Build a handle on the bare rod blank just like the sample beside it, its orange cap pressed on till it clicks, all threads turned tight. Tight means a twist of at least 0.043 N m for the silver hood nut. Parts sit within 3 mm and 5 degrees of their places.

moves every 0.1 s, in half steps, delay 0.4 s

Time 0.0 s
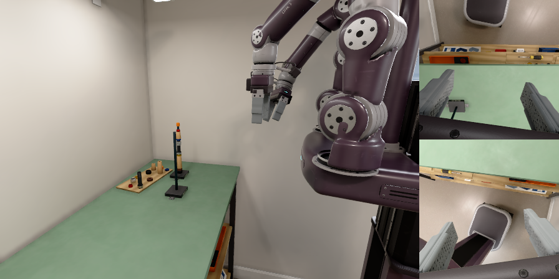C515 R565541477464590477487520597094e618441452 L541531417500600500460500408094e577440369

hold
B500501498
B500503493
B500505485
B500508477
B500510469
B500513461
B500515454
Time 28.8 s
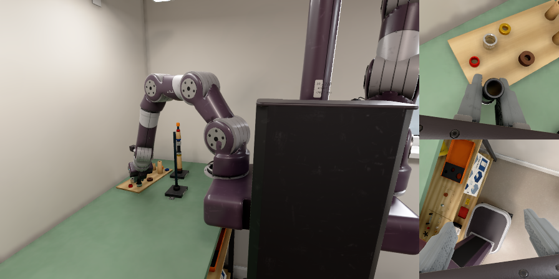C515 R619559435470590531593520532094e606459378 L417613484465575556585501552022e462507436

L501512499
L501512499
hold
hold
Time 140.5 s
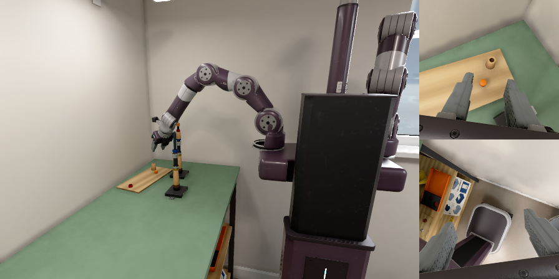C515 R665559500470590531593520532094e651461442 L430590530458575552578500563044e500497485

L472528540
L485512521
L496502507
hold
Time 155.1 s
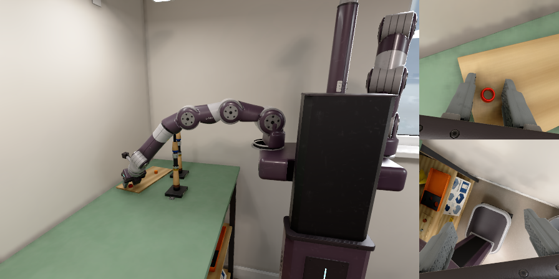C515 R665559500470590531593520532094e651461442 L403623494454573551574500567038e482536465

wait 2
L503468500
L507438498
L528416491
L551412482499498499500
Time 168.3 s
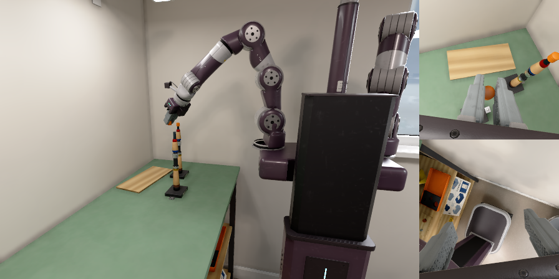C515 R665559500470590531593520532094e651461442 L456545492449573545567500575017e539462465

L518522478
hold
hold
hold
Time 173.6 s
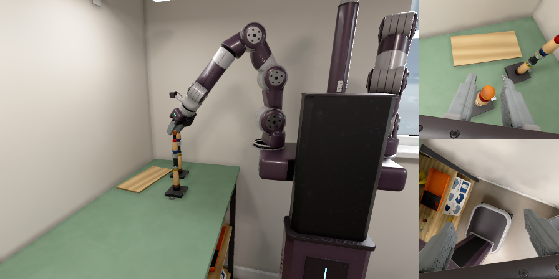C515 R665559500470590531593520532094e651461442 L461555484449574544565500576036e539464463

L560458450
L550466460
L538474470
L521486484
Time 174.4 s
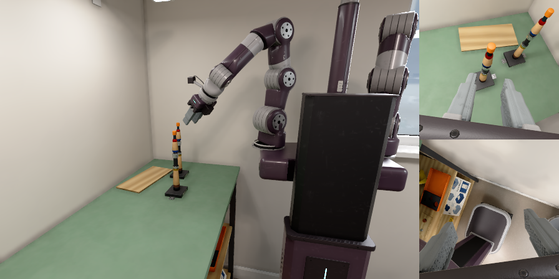C515 R665559500470590531593520532094e651461442 L481540467448573544565501576036e563459465

hold
hold
hold
hold
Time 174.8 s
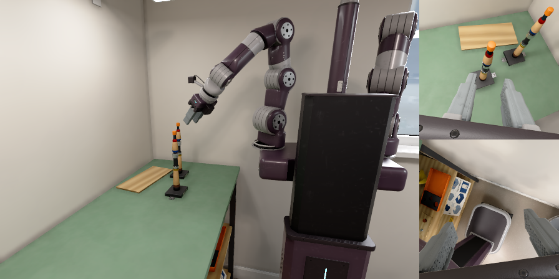C515 R665559500470590531593520532094e651461442 L482540467449574544565501576036e563459465

hold
hold
hold
hold
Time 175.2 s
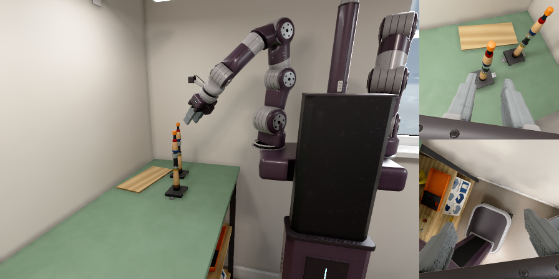C515 R665559500470590531593520532094e651461442 L482540467449574544565501576036e563459465

hold
hold
hold
hold
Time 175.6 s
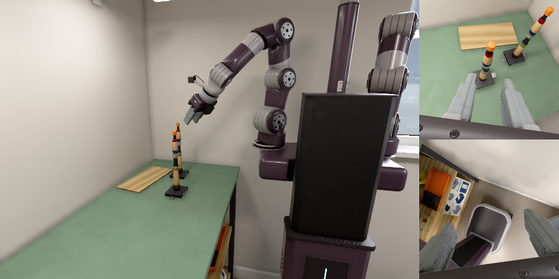C515 R665559500470590531593520532094e651461442 L482540467449574544565501576036e563459465

done
